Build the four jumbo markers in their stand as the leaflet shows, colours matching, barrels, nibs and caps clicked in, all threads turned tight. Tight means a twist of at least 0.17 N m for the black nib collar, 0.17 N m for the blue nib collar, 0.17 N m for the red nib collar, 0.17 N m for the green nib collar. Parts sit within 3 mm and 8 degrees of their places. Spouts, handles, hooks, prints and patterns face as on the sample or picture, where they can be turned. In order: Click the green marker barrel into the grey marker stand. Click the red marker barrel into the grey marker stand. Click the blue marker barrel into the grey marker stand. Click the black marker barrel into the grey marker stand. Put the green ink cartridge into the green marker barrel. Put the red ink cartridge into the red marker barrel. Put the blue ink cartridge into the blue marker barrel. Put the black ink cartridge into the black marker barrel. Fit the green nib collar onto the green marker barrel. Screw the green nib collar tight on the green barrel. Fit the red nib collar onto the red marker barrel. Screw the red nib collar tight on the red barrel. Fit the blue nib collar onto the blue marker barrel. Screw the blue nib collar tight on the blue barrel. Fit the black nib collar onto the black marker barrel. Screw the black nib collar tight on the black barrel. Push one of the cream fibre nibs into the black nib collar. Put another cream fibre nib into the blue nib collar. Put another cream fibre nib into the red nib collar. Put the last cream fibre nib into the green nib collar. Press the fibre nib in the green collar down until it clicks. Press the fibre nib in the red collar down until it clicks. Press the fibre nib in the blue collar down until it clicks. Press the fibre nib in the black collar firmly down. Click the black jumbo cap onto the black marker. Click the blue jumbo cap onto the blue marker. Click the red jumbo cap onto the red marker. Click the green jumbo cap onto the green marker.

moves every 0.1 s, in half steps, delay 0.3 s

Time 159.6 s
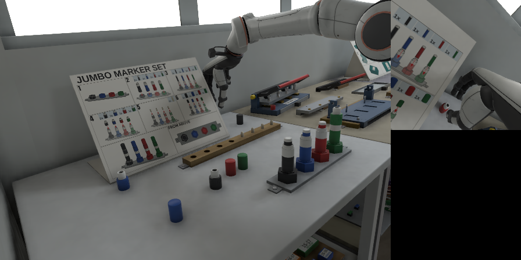C518 R514556497495599512451487586042t521535676i534598677m509598678r486557594l470555585e589505374

R503510500
R501522498500498503500
R501538498
R503544500
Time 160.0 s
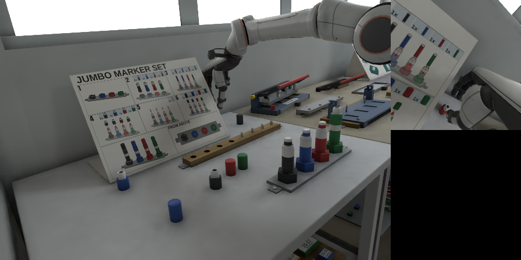C518 R513557498494599513451486586042t521535676i534598677m509598678r486557594l470555585e589506374

R501538498
R501526498
R502510497
hold
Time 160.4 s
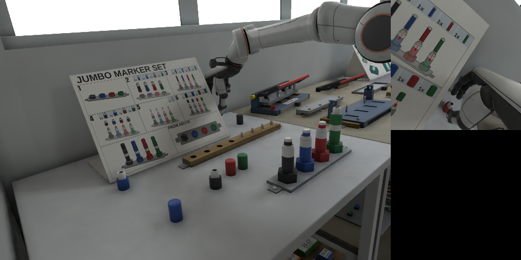C518 R513565498493599513450486585042t521535676i534598677m509598678r486557594l470555585e590505374

hold
hold
Rt500502500i500499500m500498500
Rt500504500i500497500m500496500
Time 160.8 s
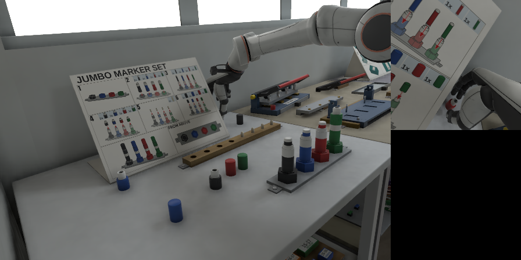C518 R513569498493599513450485585042t521535676i534598677m509598678r486557594l470555585e590505374

Rm500496500
Rt500503500i500497500m500496500
Rt500503500i500497500m500496500
Rt500503500i500497500m500496500
Rt500503500i500497500m500495500
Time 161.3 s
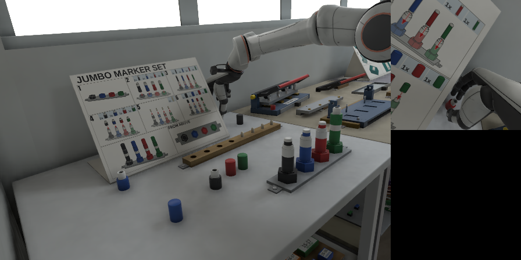C518 R513569498493599513450486585035t521538676i534595677m509594678r486557594l470555585e590505374

Rt500503500i500497500m500496500
Rt500503500i500497500m500495500
Rt500503500i500497500m500495500
Rt500503500i500497500m500495500
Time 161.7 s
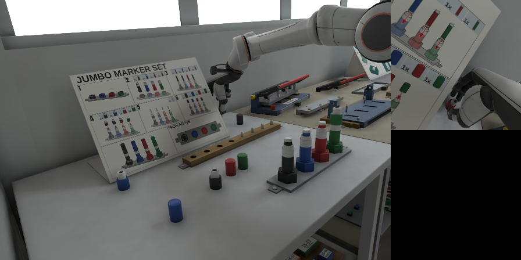C518 R513569498493599513450486585026t521542676i534591678m509588678r486557594l470555585e590505374

Rt500503500i500497500m500495500
Rt500503500i500496500m500495500
Rt500499500m500500499
Ri500496500m500501499
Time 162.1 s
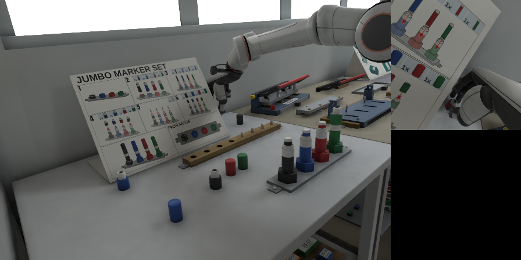C518 R513569498493599513450486585018t522546676i534587678m509582678r486557594l470555585e590505374

Ri500496501
Ri500496500
Rt500503500i499500500m500499500
Rt501509498i499499499m500497499r500500497l500501497
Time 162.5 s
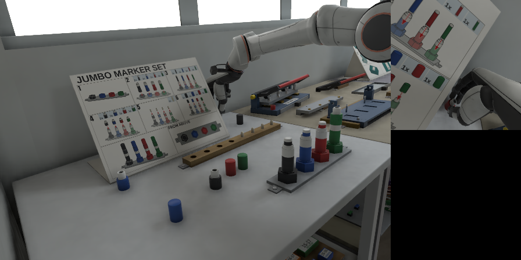C518 R513568498493599513450486585016t522545676i534583678m509582677r486557594l470555585e590505374

Rt501510498i499498499m500496499r500500496l501500496
Ri499496498m500496498r500500496l501501496
Rt500510497i499495498m500495497r500500496l501501496
Rt501511497i499494498m499494497r500500496l501501496
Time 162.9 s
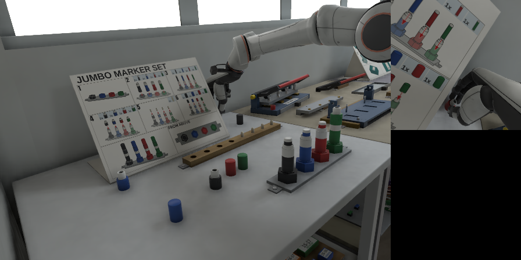C518 R513568498493599513450486585013t522547676i534582678m509581678r486557592l470556583e590505374

Rt501512496r500500496l500501497
Rt501513496i499493498m499492497r500501496l500501497
Rm500492497r499501496l500501497
R503490500r499501496l500501497
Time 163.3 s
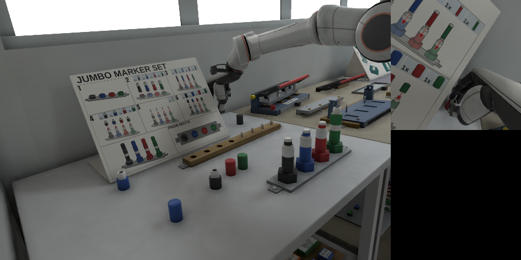C518 R513568498493599513450486585012t521548676i534582678m509581677r486557587l470557578e590505374

R501478498t501514496l500501497
R505456494500496500500i498492498m500491496r500502498l500501498
R510440483500488500500t501515496r500502498
R526432462500480500500t502516495i498492497
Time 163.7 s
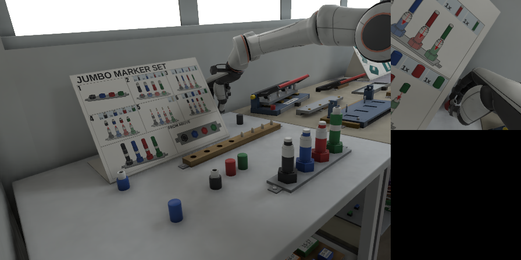C518 R513567498493599513450486585011t521549676i534581678m509581678r486558582l469558574e590505374

R539434439500474500500t502518495i498492497m499490495r499502499
R549442422499470502500
R553454413497464500500t503518494
R556468409497460500500
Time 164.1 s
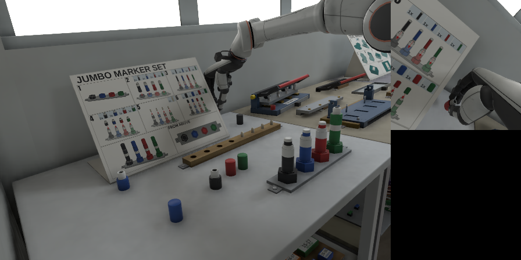C518 R516557494492599512443485581011t521548676i534580678m509581678r486560580l469559572e593499371

R557476408497458500500
R557478408496456499500
R555480411496456499500
R555482411496454499500
